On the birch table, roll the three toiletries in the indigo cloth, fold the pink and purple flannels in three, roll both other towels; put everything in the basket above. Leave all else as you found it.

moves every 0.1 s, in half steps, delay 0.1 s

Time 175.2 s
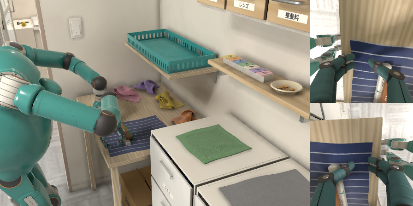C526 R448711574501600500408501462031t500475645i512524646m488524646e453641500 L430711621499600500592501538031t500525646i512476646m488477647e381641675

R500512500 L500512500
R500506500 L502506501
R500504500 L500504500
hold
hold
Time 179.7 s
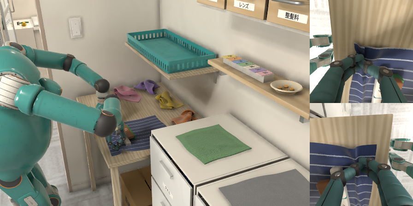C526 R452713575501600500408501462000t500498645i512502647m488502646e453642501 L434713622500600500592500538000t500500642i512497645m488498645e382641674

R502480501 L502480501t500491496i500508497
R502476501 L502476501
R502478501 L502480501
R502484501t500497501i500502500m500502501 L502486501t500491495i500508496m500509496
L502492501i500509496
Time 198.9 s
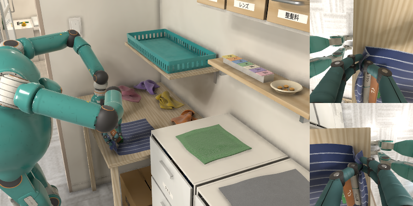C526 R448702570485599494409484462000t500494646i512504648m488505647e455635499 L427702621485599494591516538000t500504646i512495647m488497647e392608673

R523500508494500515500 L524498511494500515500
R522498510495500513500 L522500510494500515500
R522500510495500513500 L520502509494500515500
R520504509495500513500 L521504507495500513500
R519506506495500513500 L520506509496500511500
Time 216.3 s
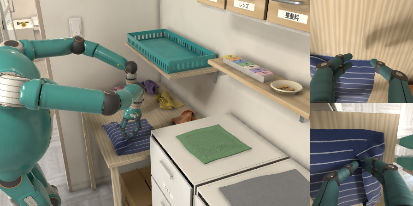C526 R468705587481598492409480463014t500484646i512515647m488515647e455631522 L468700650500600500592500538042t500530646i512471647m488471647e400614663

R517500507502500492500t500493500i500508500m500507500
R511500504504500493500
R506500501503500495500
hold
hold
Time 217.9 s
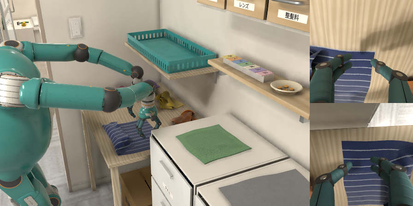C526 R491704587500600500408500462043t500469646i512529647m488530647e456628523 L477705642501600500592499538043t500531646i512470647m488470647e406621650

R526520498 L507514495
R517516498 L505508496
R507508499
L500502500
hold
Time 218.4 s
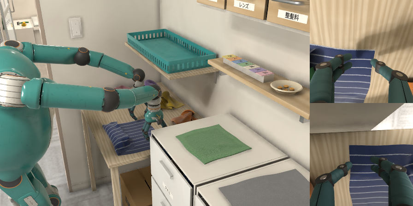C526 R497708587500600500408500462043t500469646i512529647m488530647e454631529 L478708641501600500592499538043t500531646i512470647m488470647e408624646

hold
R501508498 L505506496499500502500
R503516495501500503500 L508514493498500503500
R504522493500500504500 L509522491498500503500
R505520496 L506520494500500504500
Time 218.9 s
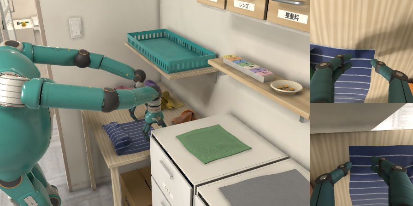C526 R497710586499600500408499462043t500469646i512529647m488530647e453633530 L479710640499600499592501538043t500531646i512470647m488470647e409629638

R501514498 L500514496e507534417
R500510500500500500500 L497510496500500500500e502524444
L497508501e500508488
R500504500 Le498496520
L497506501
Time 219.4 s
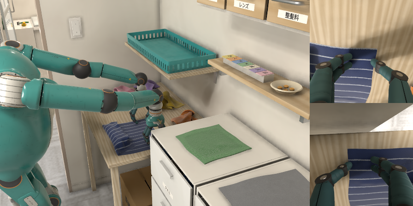C526 R498713585498600500408498462043t500469646i512529647m488530647e452634532 L480713639498600499592502538043t500531646i512470647m488470647e410633628

hold
hold
Rt500501500i500499500m500498500 Lt500497500i500502500m500502500e499500513
R500502500 Lt500492499i500506499m500506499e499496522
Rt500502500 Lt500487497i500510498m500510498e499496522
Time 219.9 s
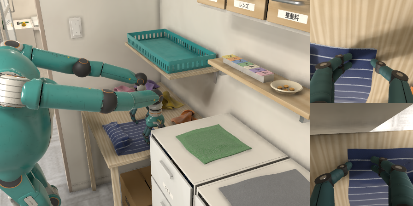C526 R498714585498600500408498462043t500469646i512529647m488530647e452634532 L480713639499600499592502538042t500530645i512471647m488471647e410633631

Lm500509498
R498502499t500503499i500497499m500498499 Lt500490498i500508499m500508499
R497502498t500508498i500494498m500494498 Lt500496500i500504500m500504500
R497502498t500512497i500490498m500491498 L498500499t500499500i500502500m500501500
R497502498t500515496i500488497m500488497 L497500498t500504502i500498501m500497501
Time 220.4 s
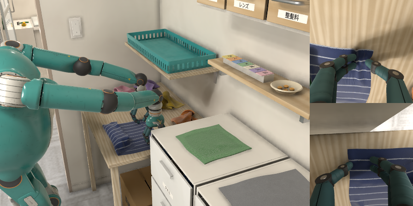C526 R497714585498600500408498462034t500474644i512525646m488526646e452634531 L479713639498600499592502538018t500517643i512481645m488482645e410632633

R495500497t500510497i500491498m500491498 L496502500t500507502i500496501m500495501
R495498497t500495503i500503502m500503502 L494502499t500507503i500495502m500495502
R495500497t500495503i500503502m500504502 L494502499i500498501m500498501
R497502498t500500501i500500501m500500501 L494504499t500505503i500499501
R496502500t500509497i500493498m500493498 L496504500t500500501i500501500m500502500
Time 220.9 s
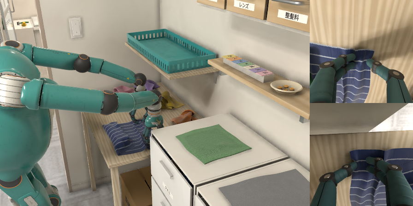C526 R496714585498600499408498462024t500480644i512520646m488521646e453634529 L478713639498600499592502538027t500521644i512478646m488477646e409630639

R497502498t500498501i500501501m500500501 L496504500t500493498i500506498m500507498
L496506500t500486495i500511497m500511497
R500500500 Lt500486495i500511497m500511497
Rt500495502 Lt500493498i500507499m500506499
Rt500496502i500501500 Lt500500501i500502500m500502500
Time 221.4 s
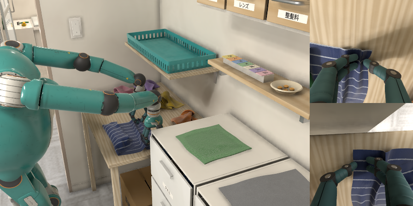C526 R495714584498600499408498462022t500481644i512520647m488520647e453634528 L478714639498600499592502538005t500509641i512487644m488488644e409630640

Rt500500501i500498499m500498499 Li500499501m500499501
Rt500505498i500494498m500494498 L498500499t500506503i500496502m500496502
Rt500500501i500499500m500499500 Lt500509503i500494502m500494502
R497504501 Lt500510503i500493502m500493502
R497502501t500496502 Lt500509503i500494502
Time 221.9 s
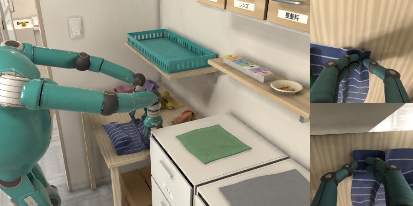C526 R495714584498600500408498462018t500482645i512518646m488518646e453634527 L477713638498600499592502538014t500515644i512484646m488484646e408629641

Lt500508503
Lt500507502
Rt500497501 Lt500507502i500499500
Rt500496501
Lt500506502
hold
Rt500494501i500502500m500502500 Lt500508502i500498500m500498500
R503504502t500493501 L502506501t500509502
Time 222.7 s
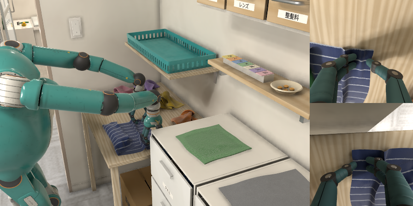C526 R495714584498600500408498462022t500480645i512519646m488519647e453634527 L477713638498600499592502538023t500520645i512480647m488481646e408629641

Rt500491501i500504500m500504500 L503506502t500511502i500497500m500496500
R505504503t500491501 L503506502t500510502
R508504502t500490501i500505500m500505500 L503506502t500511501i500496500m500496500
R508504502500500500500 L505508503t500510501
R508504502t500491500i500505500m500505500 Lt500511501i500495500m500496500
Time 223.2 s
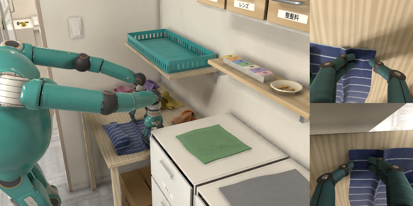C526 R496713585498600500408498462035t500472646i512524647m488524647e453634529 L479713639498600499592502538035t500528646i512476647m488476647e409630638

R508504502i500503500m500503500 L503506502i500497500
R505504503t500492500i500504500m500504500 L503506504500500500500t500510501i500496500m500496500
R503502502500500500500
R503504502 L499508502t500506500
R502504501501500498500i500499500m500498500 L499508502500500500500t500503500i500502500m500501500
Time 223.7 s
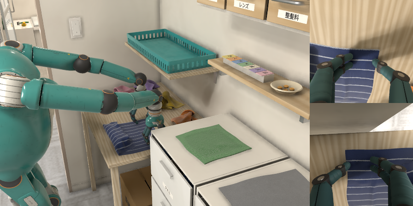C526 R498714585499600500408499462047t500465645i512529647m488529647e452634530 L480713639499600500592501538047t500535646i512472647m488472647e409631636

R500506500502500497500t500507499i500494499m500493499 Lt500493499i500506499m500506499
R500506500503500495500t500515498i500489498m500489498 L497508501501500498500t500486498i500511498m500511498
Rt500519496i500487497m500487497 Lt500481496i500513497m500513497
Rt500513497 Lt500486497
R502504501t500506499i500494499m500494499 Lt500494499i500506499m500506499
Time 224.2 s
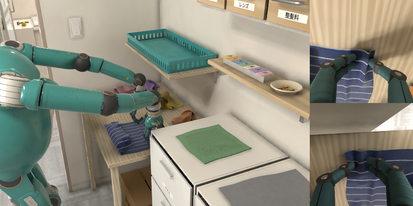C526 R497714585502600501408502462023t500479643i512518644m488518644e453634527 L480713639501600500592499538023t500522643i512482645m488482645e409630639

Rt500500501i500498501m500498501 Lt500500501i500503501m500502501
Rt500497502i500500502m500500502 L498502499t500502502i500500502m500500502
Ri500501502 Lt500503502
Rt500497501
Rt500498501m500501501
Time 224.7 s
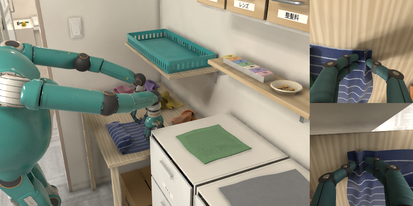C526 R498714585502600502408502462020t500478644i512515645m488515645e453634527 L479713639501600500592499538018t500520644i512485645m488485645e409630640

Rt500498501i500502501m500502501 Lt500502501m500498501
Rt500497501i500505501m500505501 Lt500504501i500495501m500495501
Rt500495501i500510501m500510501 Lt500507501i500490501m500490501
R498506499498500499500t500494501i500512501m500512501 Lt500508501i500487501m500488501
Rt500494500i500512501m500512501 Lt500508501i500488501m500488501
R498506499500500500500t500495500i500511501m500511501 Lt500507501i500490501m500490501
Rt500497500i500509501m500510501 Lt500505501i500492501m500492501
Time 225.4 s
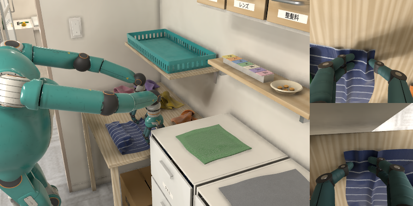C526 R498714585502600501408503462035t500472645i512524646m488524645e453634528 L480713639501600500592499538035t500527645i512475646m488475646e409630640

Rt500500501i500508501 Lt500504501i500493501m500493501
Rt500501500i500502501m500502501 Lt500500501i500499500m500499500
Rt500508498i500494500m500494500 L497508501t500492498i500506499m500507499
R497506498t500514496i500489498m500489498 L496508500t500486497i500512498m500512498
R497506498t500515496i500487498m500487498 Lt500484495i500514497m500514497
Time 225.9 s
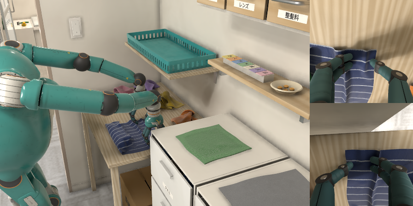C526 R497714585502600501408502462031t500476644i512525645m488525645e453634527 L479713639501600500592499538031t500524644i512475645m488476646e408629641

R497506498t500513497i500488498m500488498 L497506498t500487497i500512498m500511498
Rt500495503i500504502m500504502 L497504498t500492498i500508499m500508499
R497502496t500492504i500505503m500505503 L496502500t500496500i500505500
R497502498i500508503m500508503 Lt500500501i500502501m500502501
R495504497t500499501i500503502m500502502 L497502498t500502502i500500501
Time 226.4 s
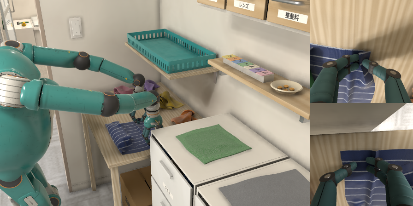C526 R496714585502600502408503462024t500478645i512520646m488520646e454634525 L478714639501600500592499538006t500511641i512488644m488488644e408629643

R495506497t500506498i500498500m500498500 L497502498t500504503i500497502m500497502
Rt500511497i500494499m500494499 Lt500508503i500493502m500493502
Rt500499500i500501501m500501501 Lt500509503i500492502m500492502
Rt500497501i500501501m500501501 L498504499i500494502m500494502
R500506500t500495502 Lt500507502i500495502m500495502
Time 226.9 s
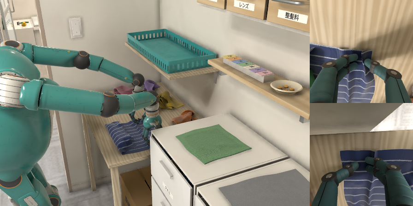C526 R496714585502600501408503462018t500482644i512517645m488517645e454634525 L477713638501600500592499538018t500518644i512482645m488482646e408628644

R498506499i500503502m500503502 Lt500506502
Lt500505502i500497502m500497502
Ri500504502m500504502 Lm500497501
Lt500497500i500502500m500502500
Ri500505502 Lt500492497i500505498m500506498
Rm500505502 Lt500491497i500506498m500507498
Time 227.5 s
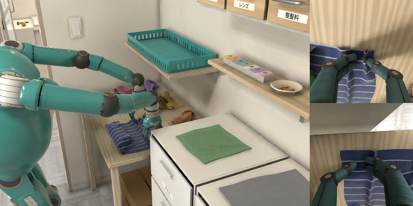C526 R496714585502600502408503462020t500480645i512517646m488517646e454634524 L478713638501600500592499538023t500521645i512481647m488481647e408628644

R498500499499500502500i500506502e503492502 L498506499t500488496i500510497m500510497
R498492499498500503500m500506502 L497504501t500489496i500509497m500509497
R500486500498500503500 L496502500t500491497i500508498m500508498
R502480501498500503500i500499499m500500499 Lt500493498i500506499m500506499
R500486500i500497499m500497499 L497498498
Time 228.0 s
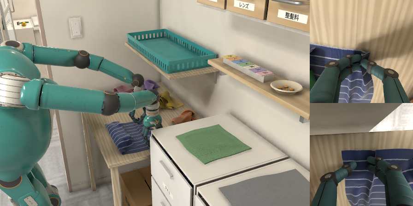C526 R495711584500600500408500462025t500480645i512522648m488522648e455632525 L477714638500600500592500538000t500506640i512493643m488493643e407627646

R498496499 Lt500498500i500503500
Lt500500501i500501500m500501500
R500502500t500497500i500502500m500502500 Lt500501502i500500501m500500501
Lt500502502i500499501m500499501
Lt500505503i500496502m500496502
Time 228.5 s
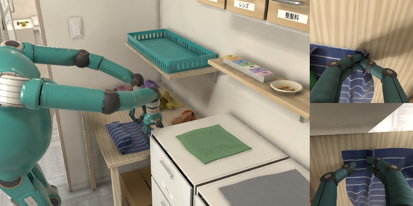C526 R495710584499600500408499462025t500478645i512521647m488521647e455631525 L476713638501600500592499538000t500507643i512493644m488493645e407627646

R500500500 Lt500507503i500494502m500494502
Lt500507502m500494502
L498504499t500507502i500495502
Rt500498500i500502500m500502500 Li500497501
R498502499t500497500i500503500m500503500 Lt500504501
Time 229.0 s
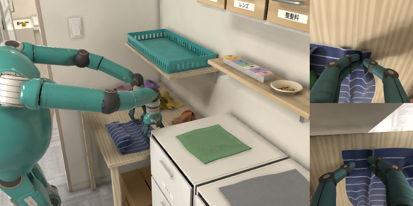C526 R495710584499600500408499462028t500477646i512522647m488522647e454631525 L476713638501600500592499538008t500513645i512488646m488488646e407627646

hold
R500500500 Lt500503501
Rt500498500i500502500m500502500 Lt500502501i500499501
Rt500497500i500503500m500503500 L497506501t500497499i500502499m500502499
R500500500 L496506500t500493497i500505498m500506498
Lt500489496i500508497m500508497
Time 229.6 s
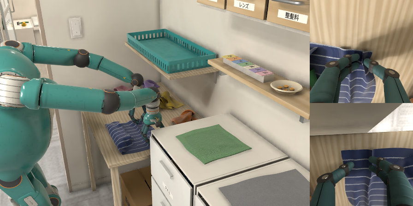C526 R495710584499600500408499462036t500473646i512526647m488526647e455631525 L476713638501600500592499538008t500513645i512488646m488488646e407627647

hold
Rt500498500i500502499m500502499 L500502500
Rt500497500i500503499m500503499 Lt500499500i500502500m500502500
R500500500 Lt500501501i500500501m500500501
Lt500502501i500499501m500499501
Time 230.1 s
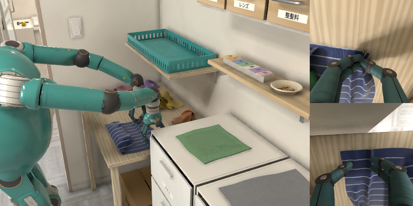C526 R495710584499600500408499462043t500469646i512529646m488529646e455631525 L476714638500600500592499538000t500507643i512493645m488494645e407627647

Rt500498500i500503500m500503500 Lt500502501
Rt500497500i500504500m500504500 L498502499t500502501
R498500499t500497500 Lt500503501i500497501m500497501
Lt500504502i500496502m500496502
Lt500505502i500496502m500496502
Rt500497500i500502500m500502500
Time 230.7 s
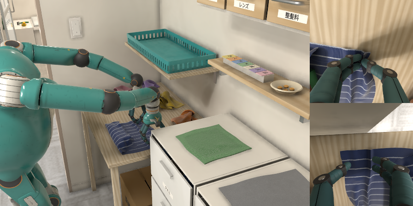C526 R495709584499600500408499462050t500466646i512533646m488533646e455631524 L476713638501600500592499538001t500509644i512492645m488492646e407627647

Rt500496500i500503500m500503500 Lm500497501
Rt500497500
Lt500502502i500497501m500497501
Rt500498500i500503500m500503500 Lt500501501i500498501m500498501
Rt500497500i500504500m500503500
Rt500497500 L498506499t500501501
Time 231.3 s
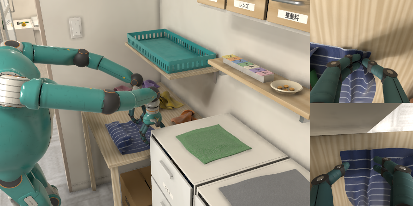C526 R495709584499600500408499462058t500462646i512537646m488537646e455631524 L476713638501600500592499538004t500511645i512490646m488490647e407626647

hold
hold
R500498500t500496500i500503500m500504500 Li500500501m500500501
L497506498m500501500
Rt500497500
hold
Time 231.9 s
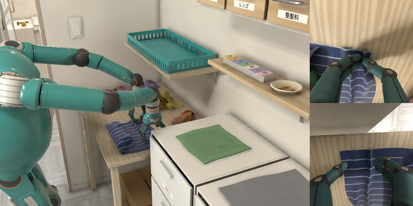C526 R495709584499600500408499462068t500457645i512542646m488542646e455631524 L476713638501600500592499538003t500511646i512491647m488491647e407626648

Rt500498500i500503500m500503500 Lt500497500i500502500m500503500
Rt500497500i500503500m500503500 Lt500495500i500505500m500505500
Lt500495500
Lt500495500i500505500m500505500
Lt500495500i500505500m500505500
Lt500498499i500502499m500502499
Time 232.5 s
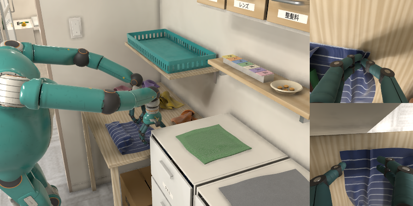C526 R495709584499600500408499462073t500454645i512544646m488544646e455631524 L476713638501600500592499538000t500507646i512494647m488495648e407626648

Lt500491496i500508497m500508497
Lt500484492i500513494m500513494
Rt500498500i500503500m500502500 Lt500481490i500515493m500515493
Rt500497500i500504500m500504500
R500500500t500497500
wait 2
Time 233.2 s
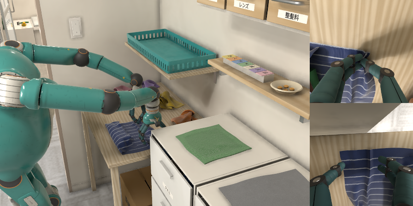C526 R495709584499600500408499462082t500450646i512549646m488549646e455631524 L476713638501600500592499538000t500507646i512495647m488495647e407626648

Rt500498500i500502500m500501500
Rt500497500i500503500m500503500
Rt500497500
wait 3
Rt500499500i500501500
R500504500
R500510500m500501500
R500516500t500499500i500501500
R502516501
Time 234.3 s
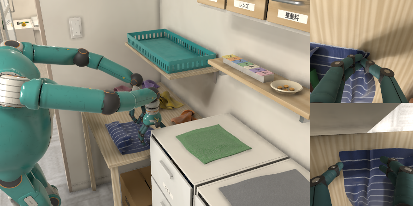C526 R495711584499600500408499462086t500448646i512551646m488551646e455631524 L476713638501600500592499538000t500507646i512495647m488495647e407626648

R502514501
R500512500
R500508500
R500506500
hold
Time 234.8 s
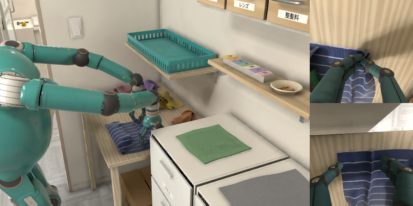C526 R495714584499600500408499462087t500447646i512551646m488551646e454633526 L476713638501600500592499538000t500507646i512495647m488495647e407626648

hold
hold
R498500499
R497498501499500502500
R498500499 Lt500482491
R500504500
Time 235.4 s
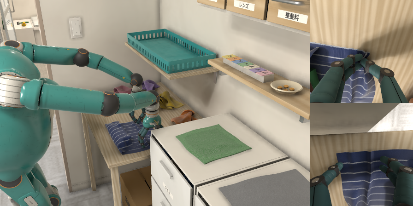C526 R494713584499600500408499462087t500447646i512551646m488551646e454633525 L476713638501600500592499538000t500507646i512495647m488495647e407626648

Rt500502500i500499500m500498500
Rm500499500
R498504499t500504500i500497500m500497500
Rt500505500i500496500m500496500
R497504498t500503500
R495504497t500503500i500497500
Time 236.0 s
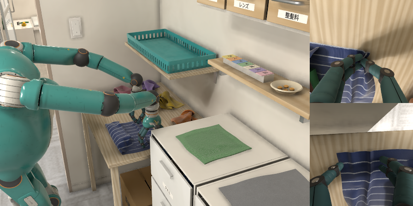C526 R494714584499600500408499462082t500449645i512549646m488548646e454634525 L476713638501600500592499538000t500507646i512495647m488495647e407626648

R493504496t500509500i500493500m500493500
R493504496t500504500i500496500m500497500
R493502496t500504500i500496500m500496500
R493504496t500503500
R495504497i500496500m500497500
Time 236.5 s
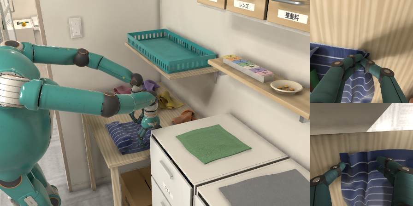C526 R492714583499600500408499462073t500453645i512543646m488543646e454634523 L476713638501600500592499538000t500507646i512495647m488496647e407626648

R495504497t500504500
R495504497t500505500i500496500m500496500
R495504497t500506500
R495504497
Rt500505500i500496500m500497500
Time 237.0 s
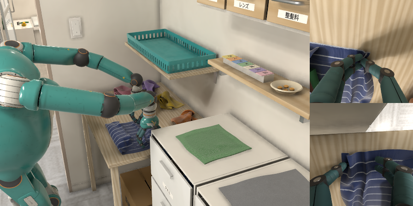C526 R491714583499600500408499462065t500457645i512539646m488539646e455634521 L476713638501600500592499538000t500507646i512495647m488495647e407626648

Rt500511499i500491499m500491499
Rt500518498i500486499m500486499
Rt500518497i500486498m500486498
R498502499t500512498i500490499m500490499
R498502499499500502500t500506500i500493500m500493500
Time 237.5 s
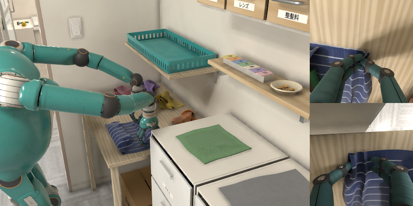C526 R491714582499600500408499462034t500475643i512525645m488526645e455634521 L476713638501600500592499538000t500507646i512495647m488495647e407626648

Rt500501502
Rt500499502i500499501m500498501
Ri500499501
R500502500499500502500t500500501i500498501m500498501
R502502501499500506500t500505499i500494499m500494499
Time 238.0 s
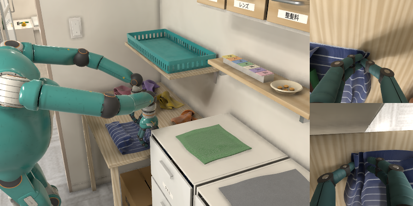C526 R490714582499600499408499462026t500478644i512521646m488521645e455634521 L476713638501600500592499538000t500507646i512495647m488495647e407626648

R503502502498500508500t500512496i500489497m500490497
R503500502495500509500t500513496i500489497m500489497
R503498502495500509500t500511497i500491498m500491498
R505496503497500510500i500494499m500493499
R505498503497500510500i500496500
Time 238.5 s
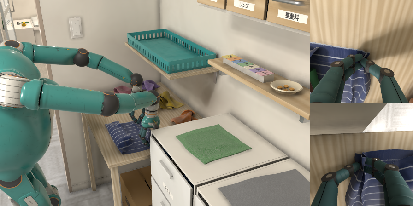C526 R491713583491600496408490462001t500491640i512509643m488509643e453634528 L476713638501600500592499538000t500507646i512495647m488495647e407626648

Rt500500502i500498501m500499501
R503500502499500502500t500498502i500500501
R506500501t500498503m500501502
R505500503t500500501i500499500m500499501
R505502503
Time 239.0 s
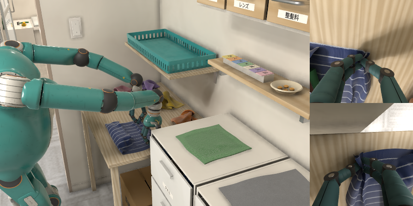C526 R492713583487599495408486462000t500491643i512507644m488508644e451634533 L476713638501600500592499538000t500507646i512495647m488495647e407626648

R505502503t500503499i500497500m500497499
R505502503t500506498i500494499m500494498
R506500501t500508497i500494498m500494498
R503500502t500508496i500493497m500493497
R503502502t500509496i500493497m500493497
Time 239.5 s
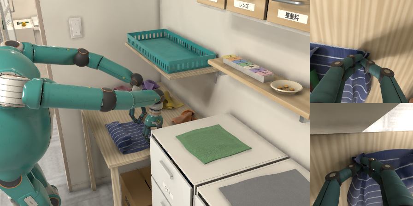C526 R494713584487599495408486462000t500493642i512505644m488505644e450634536 L476713638501600500592499538000t500507646i512495647m488495647e407626648

Rt500508497
Rm500494498
Rt500507497i500494498
Rt500509496i500492497m500493497
Ri500491497m500492497
R502500501
Rt500510495
